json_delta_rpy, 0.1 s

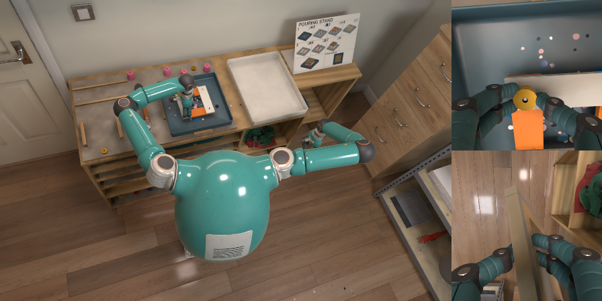R 302 -528 -14, 1 0 -100, 96 27 1, 9, tips 0 -13 144, 12 13 146, -12 11 146. L 505 114 72, -1 0 -100, 100 9 -1, 18, tips 0 18 145, 12 -17 146, -12 -17 146. Base. Camera -428 199 1476, 44 -17 -88, -12 -98 13

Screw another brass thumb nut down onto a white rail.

{"right": {"grip": 0.00}, "left": {"position": {"x": -1.2, "y": -0.7, "z": 0.1}, "rotation": {"roll": 0.2, "pitch": -0.1, "yaw": -12.1}, "grip": 0.02, "thumb": {"thumb_x": 0.0, "thumb_y": 1.0, "thumb_z": 0.0}, "index": {"index_x": 0.0, "index_y": -1.0, "index_z": 0.0}, "middle": {"middle_x": 0.0, "middle_y": -1.0, "middle_z": 0.0}}}
